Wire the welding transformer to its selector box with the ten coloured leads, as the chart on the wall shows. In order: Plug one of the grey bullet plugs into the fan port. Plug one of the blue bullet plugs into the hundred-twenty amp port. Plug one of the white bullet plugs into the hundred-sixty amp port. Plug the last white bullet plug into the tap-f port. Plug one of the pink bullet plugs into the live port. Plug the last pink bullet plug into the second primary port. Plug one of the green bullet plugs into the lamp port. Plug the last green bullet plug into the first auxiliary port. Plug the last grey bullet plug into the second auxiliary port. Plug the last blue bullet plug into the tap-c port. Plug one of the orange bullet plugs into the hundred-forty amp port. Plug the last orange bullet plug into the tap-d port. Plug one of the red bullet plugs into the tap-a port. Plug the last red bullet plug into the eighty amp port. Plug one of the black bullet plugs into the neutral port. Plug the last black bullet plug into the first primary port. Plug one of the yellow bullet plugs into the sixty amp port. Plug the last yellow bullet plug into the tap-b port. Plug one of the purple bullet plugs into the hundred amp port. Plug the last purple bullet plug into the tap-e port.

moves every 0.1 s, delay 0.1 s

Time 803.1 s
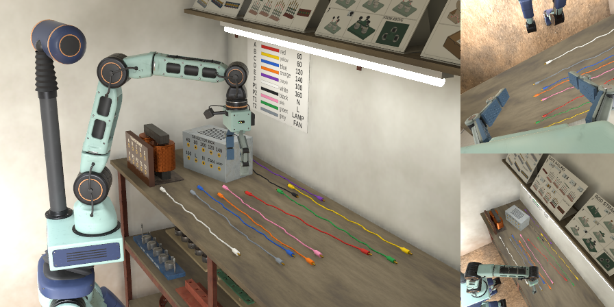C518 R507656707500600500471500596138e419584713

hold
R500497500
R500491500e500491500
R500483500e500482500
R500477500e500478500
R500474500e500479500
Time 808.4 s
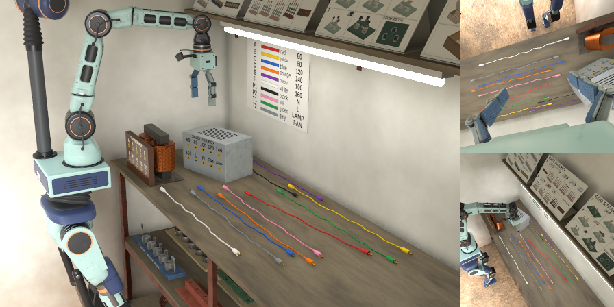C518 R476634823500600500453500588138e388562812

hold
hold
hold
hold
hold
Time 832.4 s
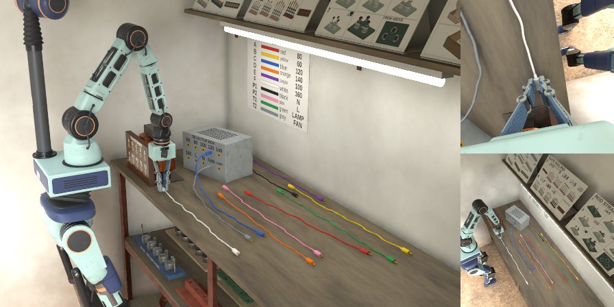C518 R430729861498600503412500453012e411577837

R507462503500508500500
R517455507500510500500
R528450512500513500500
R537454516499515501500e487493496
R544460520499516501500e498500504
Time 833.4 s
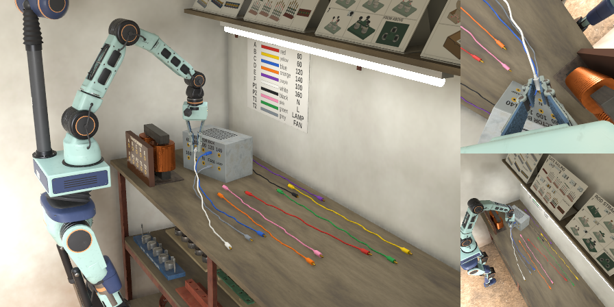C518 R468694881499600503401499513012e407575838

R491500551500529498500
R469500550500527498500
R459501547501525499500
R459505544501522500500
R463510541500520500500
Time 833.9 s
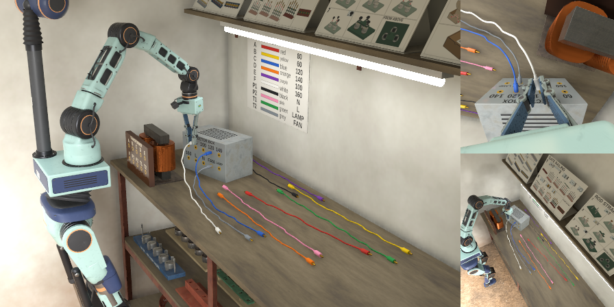C518 R455694905502600503416500554012e402577849

R471517535500516500500
R481521527501512500500
R492519516501507500500
R499513507
R500507502
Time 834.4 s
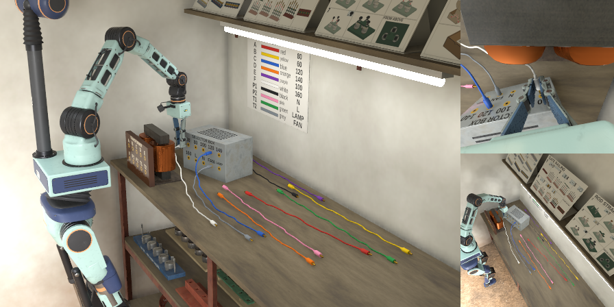C518 R444704919503600502430500572012e397583861

R500503501
hold
hold
hold
hold
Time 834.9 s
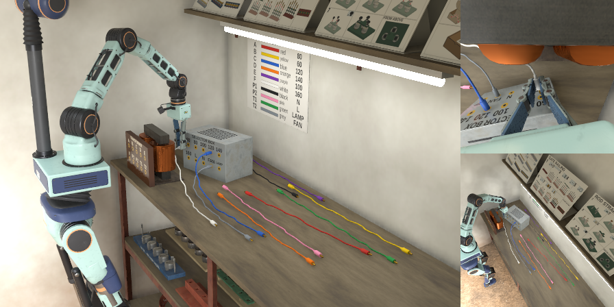C518 R444705919503600503430500572012e397584862

hold
R501507500
R501515500500501500500
R500525500
R500530500
R500527500500501500500
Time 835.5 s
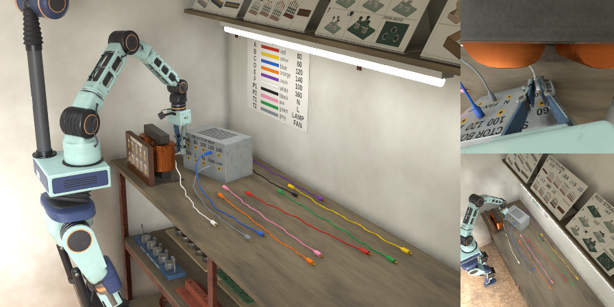C518 R444715919502600502431500572012e400588865

R501518500
R502508501
R502502502
R503500503
R504500504
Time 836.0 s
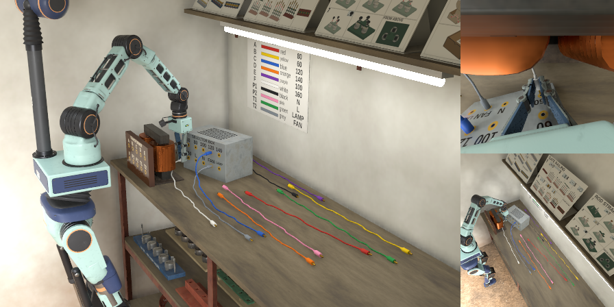C518 R445719920502600502432500573012e401591867

R505500504
R504500504
R503500503
hold
hold
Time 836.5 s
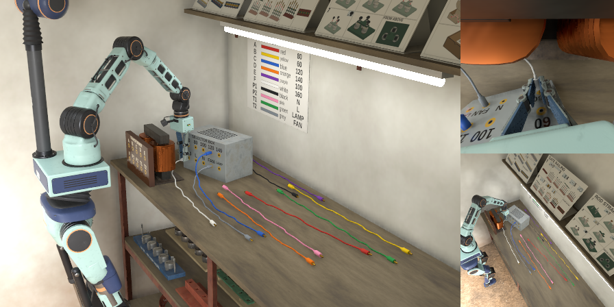C518 R446719922502600502432500573012e402593868

R505500504
R508500507
R511500510
R512500511
R512501511
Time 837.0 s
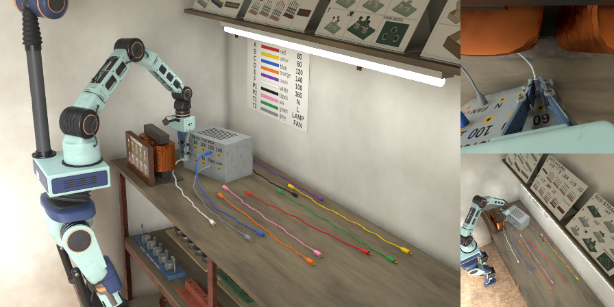C518 R447719923501600501432500573012e403595869

R508501507
R504500504
R501500500e493495499
R500500500
hold
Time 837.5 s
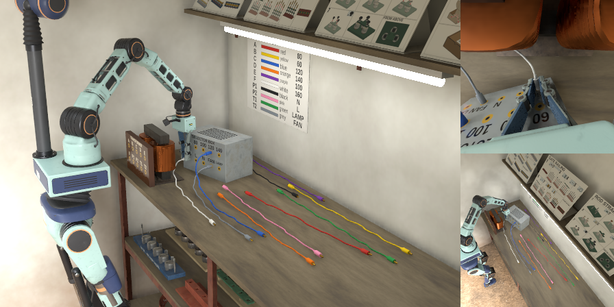C518 R448719923502600502431500573012e402594869

R501500500
hold
R501500500500500499512
hold
R500500500500500500500
hold
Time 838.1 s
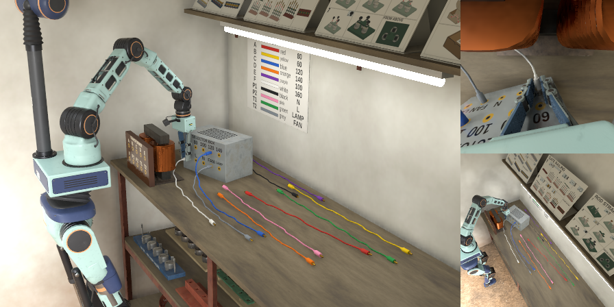C518 R448719923503600502431500573024e402594869

hold
hold
R499494499
R498486498
R497474495500501500500
R498464489500502500500
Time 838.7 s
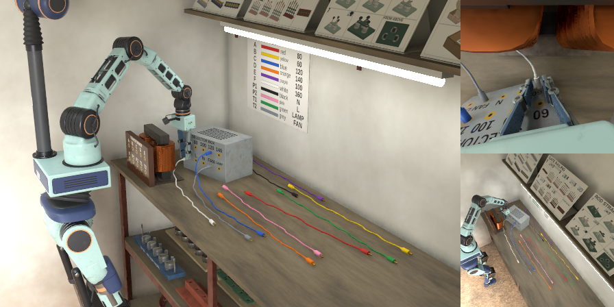C518 R448715923503600502432500573024e400590867

R506458478500507500500
R515460465500512500500
R525474456500516500500
R532488450500519500500
R533498447500520500500
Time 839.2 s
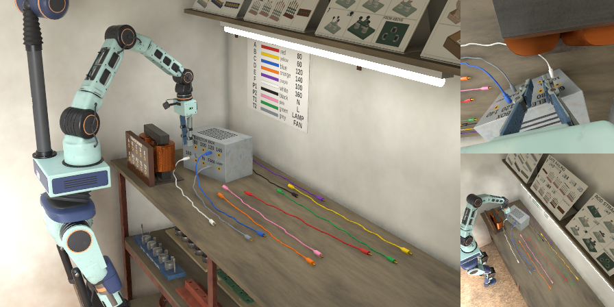C518 R455697906504600503448500585024e399579854

R532501446500520500500
R528502443500521500500
R523503442499521499500
R517503441499521499500
R513502441500521499500
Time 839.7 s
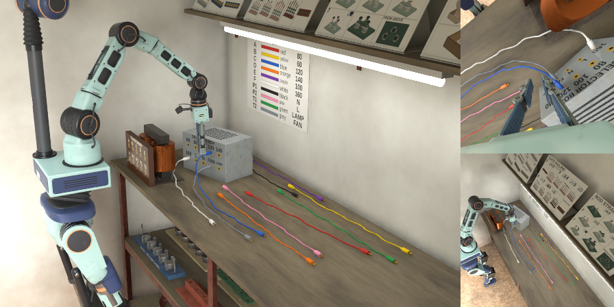C518 R470698879505600501480500598024e403576846

R511502438500521499500
R508502437499520500500
R507502437499520499500
R507503437499521499500
R507503438499520500500e507500489
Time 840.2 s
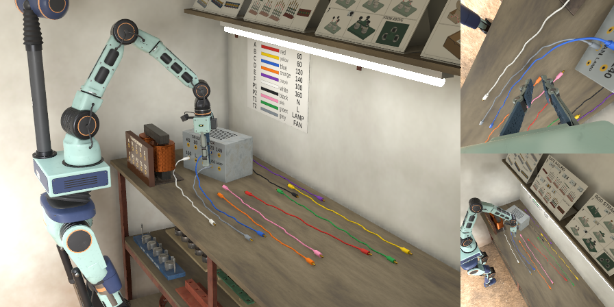C518 R477699842506600499523500597024e405573834

R507502438499520500500e509501489
R506502439499520499500e511502488
R507503438499520499500
R507504437499521500500
R508507438499523500500
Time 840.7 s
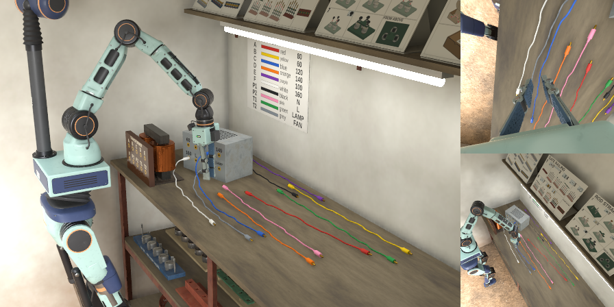C518 R481700812506600496554500584024e411574829

R507514440499525499500
R507521446499525499500
R505530460499521499500
R503534476499515499500
R501527489499508500500
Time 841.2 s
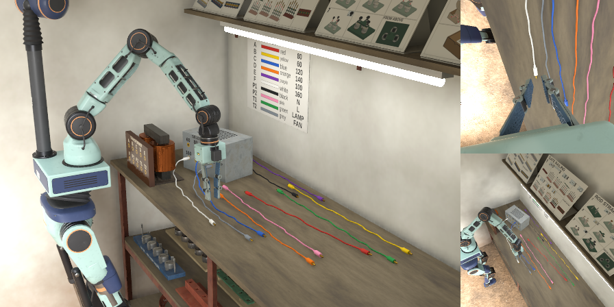C518 R485712781504600493586500551024e427585821

R501515497
R501508500
hold
R500501500
hold
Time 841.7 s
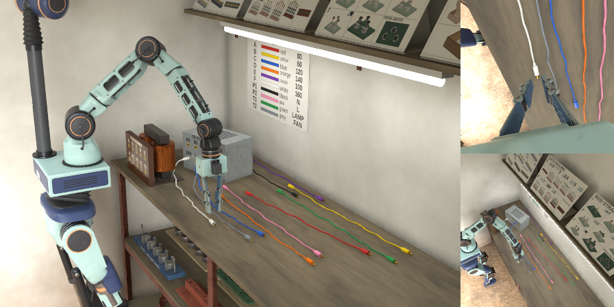C518 R485718779504600492588500547024e430588820

hold
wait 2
R498506503500502500500
R497513507500503499500
R496522509500503499500
R497527509500502500500
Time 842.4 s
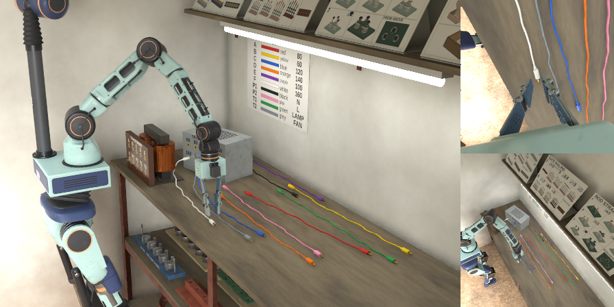C518 R484724781504600492590500544024e432590821

R498525504500502500500
R500517501
R499508499500500500500
hold
R500502500500500500476
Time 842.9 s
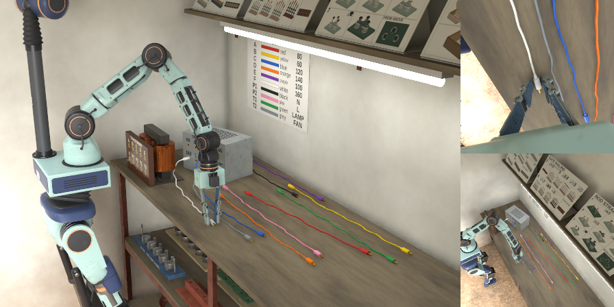C518 R484731782504600492591500543024e435594821

hold
hold
hold
hold
hold
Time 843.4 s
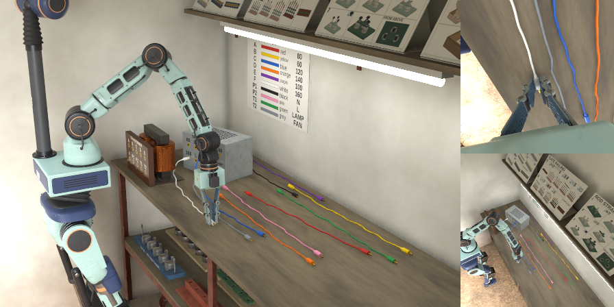C518 R484731782504600492591500542012e435594821

hold
hold
R499495502
R498487504500499500500
R496473508
R494462512501498501500
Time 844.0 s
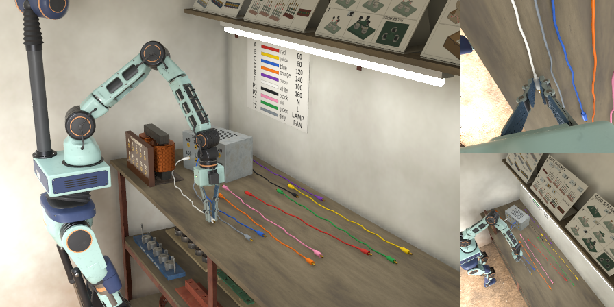C518 R483726784504600492590499543012e432590822

R490453523501498501500
R486453532501498501500
R483460542
R481469551501499502500
R481481557
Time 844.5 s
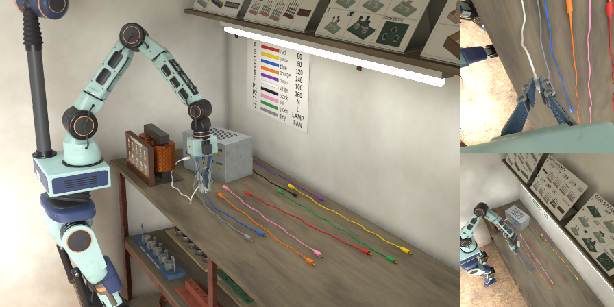C518 R476704800504600494589499546012e415577829

R481489559501500501500
R480492561e471492520
R479492560501500501500e473494518
R479493561e475496515
R481493560502500501500e477497512
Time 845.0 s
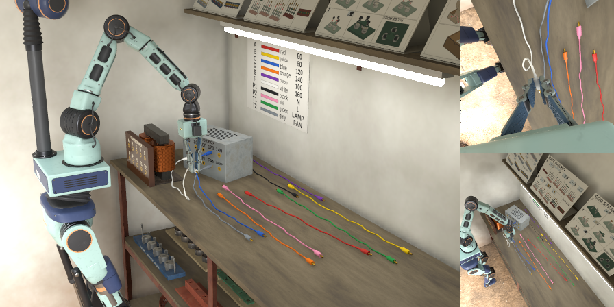C518 R463698836503600494589500546012e395570841

R482492560
R484493562
R488495563502499501500
R493496564502498501500
R500497563502498501500
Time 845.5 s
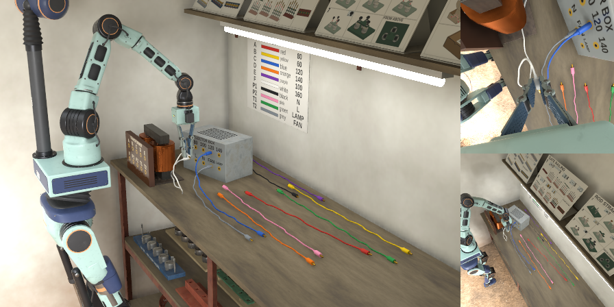C518 R455694869502600497588500547012e387572850

R503499564502497501500
R501500564503496501500
R496500561502496500500
R487499557502495500500
R480500552501495500500
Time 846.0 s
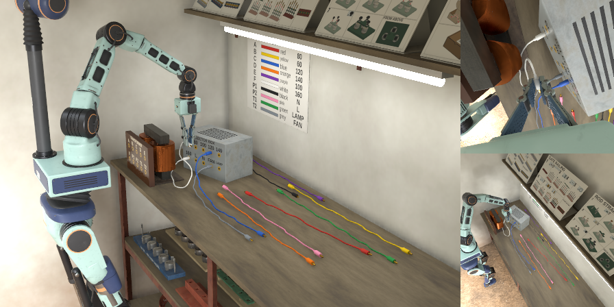C518 R452694903500600499584501554012e387581863

R477499548501495500500
R475500546501494500500
R475500546501494500500e487512517
R475500545501493500500
R479502543500487500500
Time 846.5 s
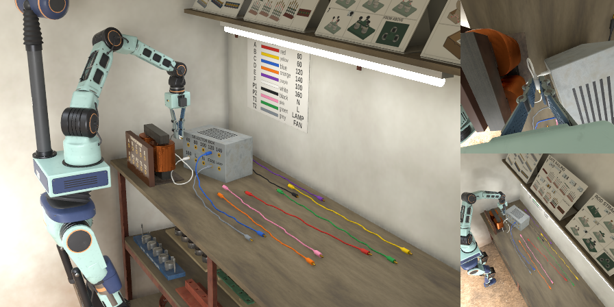C518 R439694928500600500578500563012e381588872

R483504540500481500500
R488506535501476500500
R491507531501473500500
R491507528501473501500
R488507528500473501500
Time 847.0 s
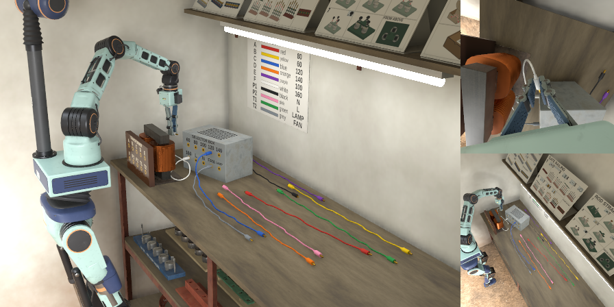C518 R431697947500600499543501590012e383597880

R483507528500473500500
R477507528501473500500
R468508528501471500500
R460509522500471500500
R451507507500477499500
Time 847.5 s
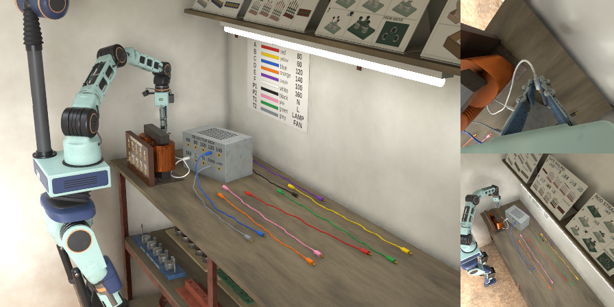C518 R417701961500600499492501600012e381605885

R445506492501484499500
R443503480501489499500
R442504474500492499500
R442504473500493499500e464474480
R442504472500493499500e466478480
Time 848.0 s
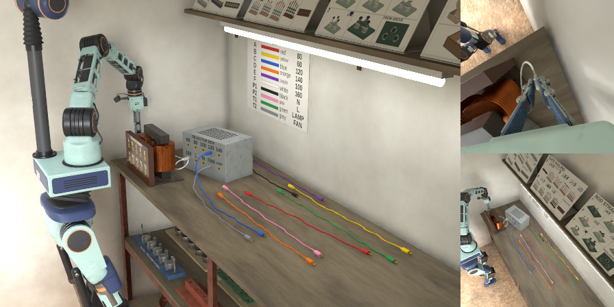C518 R386704951503600502470499595012e363590876

R447506469500492498500
R455511463500492498500
R478517455500493498500
R502522451500494499500
R517524457500495499500
